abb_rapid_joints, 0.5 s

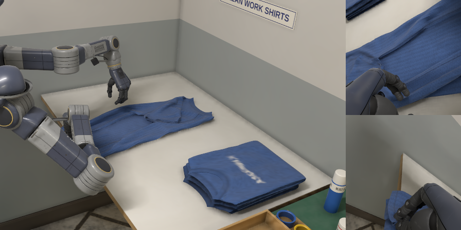R joints 40 53 -100 113 57 -45 -7, 339 68 821, 5 23 -97, 19 95 24, 0, tips 14 40 125, 24 49 125, 6 50 125, -10 43 56, -22 42 51. L joints -30 92 97 61 -77 -88 -99, 582 172 883, -12 30 -95, -37 87 32, 31, tips 15 -23 124, 24 -70 126, 7 -70 125, -10 -40 66, -21 -40 60. Torso joints 510. Base. Camera -120 -1306 1692, 50 73 -47, 84 -54 7
T_ROB_R: MoveAbsJ [40.2,52.9,-100.0,112.7,57.4,-45.3,-7.2], vmax, fine, tool0;
T_ROB_R: g_MoveTo 0.0;
T_ROB_R: Set_thumb [13.5,39.6,124.7];
T_ROB_R: Set_index [23.8,49.3,125.4];
T_ROB_R: Set_middle [5.7,50.4,125.0];
T_ROB_R: Set_ring [-10.1,42.5,56.1];
T_ROB_R: Set_little [-21.9,42.0,51.1];
T_ROB_L: MoveAbsJ [-29.6,92.3,96.8,61.1,-77.1,-87.7,-99.4], vmax, fine, tool0;
T_ROB_L: g_MoveTo 31.1;
T_ROB_L: Set_thumb [15.3,-23.4,124.3];
T_ROB_L: Set_index [23.7,-69.6,125.8];
T_ROB_L: Set_middle [6.5,-69.5,124.8];
T_ROB_L: Set_ring [-9.9,-40.4,66.0];
T_ROB_L: Set_little [-21.5,-39.5,59.6];
Set_torso [510.3];
Set_base [0.0,0.0,0.0];

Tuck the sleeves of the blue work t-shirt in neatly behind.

T_ROB_R: MoveAbsJ [40.1,53.0,-99.9,112.7,57.5,-45.4,-7.1], vmax, fine, tool0;
T_ROB_R: g_MoveTo 0.2;
T_ROB_R: Set_thumb [20.6,79.3,102.2];
T_ROB_R: Set_index [17.7,29.3,115.6];
T_ROB_R: Set_middle [4.5,32.8,113.7];
T_ROB_R: Set_ring [-10.6,42.0,56.7];
T_ROB_R: Set_little [-21.3,41.3,51.3];
T_ROB_L: MoveAbsJ [-37.9,94.3,97.0,71.7,-77.7,-88.5,-103.0], vmax, fine, tool0;
T_ROB_L: g_MoveTo 31.0;
T_ROB_L: Set_thumb [15.3,-23.5,124.3];
T_ROB_L: Set_index [23.7,-69.5,125.8];
T_ROB_L: Set_middle [6.6,-69.4,124.8];
T_ROB_L: Set_ring [-10.0,-40.3,65.5];
T_ROB_L: Set_little [-21.3,-39.5,59.7];
Set_torso [509.4];
